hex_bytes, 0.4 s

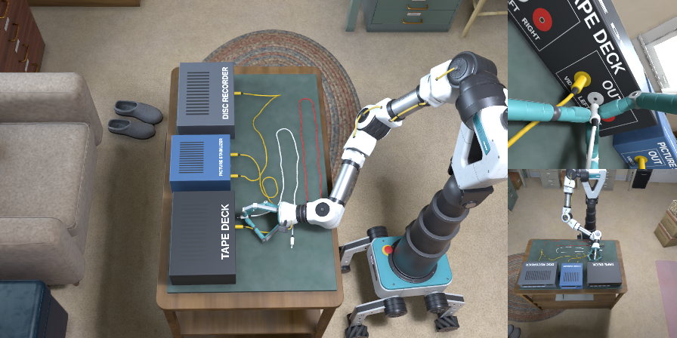R -11 1739 826, -94 32 9, -8 -49 87, 7, tips 0 -8 165, 12 7 167, -7 4 166. Base. Camera 1785, 2 86 50, 100 -2 0

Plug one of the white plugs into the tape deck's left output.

815805829800800800FFE800800800800800800800800800800800800
